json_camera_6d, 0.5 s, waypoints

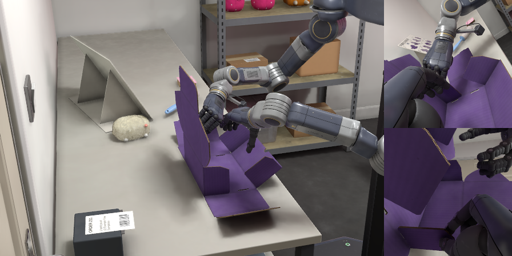R 22 24 1662, -64 77 2, 25 23 -94, 0, tips 14 41 123, 17 52 125, 7 45 63, -10 43 56, -22 42 51. L 143 27 1529, -16 73 67, 42 66 -62, 79, tips 15 0 124, 21 -94 125, 4 -94 125, -13 -95 122, -28 -95 107. Base. Camera 792, -3 -91 -41
{"right": {"position": [0.022, 0.024, 1.662], "rotation": [0.728, 0.597, 0.338, 0.248, 0.231, -0.941], "gripper": 0.000, "thumb": [0.014, 0.041, 0.123], "index": [0.017, 0.052, 0.125], "middle": [0.007, 0.045, 0.063], "ring": [-0.010, 0.043, 0.056], "little": [-0.022, 0.042, 0.051]}, "left": {"position": [0.143, 0.027, 1.529], "rotation": [0.895, -0.178, 0.408, 0.416, 0.662, -0.623], "gripper": 0.079, "thumb": [0.015, 0.000, 0.124], "index": [0.021, -0.094, 0.125], "middle": [0.004, -0.094, 0.125], "ring": [-0.013, -0.095, 0.122], "little": [-0.028, -0.095, 0.107]}, "base": [0.000, 0.000, 0.000]}

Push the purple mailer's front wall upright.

{"right": {"position": [0.023, 0.028, 1.664], "rotation": [0.735, 0.587, 0.340, 0.248, 0.234, -0.940], "gripper": 0.000, "thumb": [0.024, 0.071, 0.107], "index": [0.023, 0.023, 0.107], "middle": [0.007, 0.045, 0.063], "ring": [-0.010, 0.044, 0.056], "little": [-0.021, 0.042, 0.051]}, "left": {"position": [0.161, 0.013, 1.518], "rotation": [0.954, -0.071, 0.291, 0.236, 0.776, -0.585], "gripper": 0.079, "thumb": [0.015, 0.000, 0.124], "index": [0.021, -0.094, 0.125], "middle": [0.004, -0.094, 0.125], "ring": [-0.013, -0.095, 0.122], "little": [-0.028, -0.095, 0.107]}, "base": [0.000, 0.000, 0.000]}
